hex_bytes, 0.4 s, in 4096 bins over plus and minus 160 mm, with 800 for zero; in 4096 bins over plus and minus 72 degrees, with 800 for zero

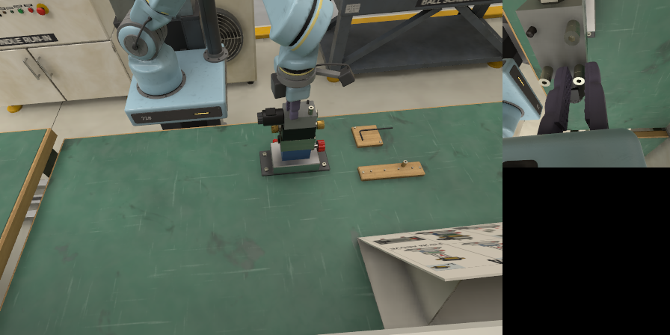R 62 441 431, 1 100 0, 21 0 -98, 15. Base. Camera 654, -5 83 56, 100 5 0

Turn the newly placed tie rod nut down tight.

84A7DC7F87FD8022ABC95800800800
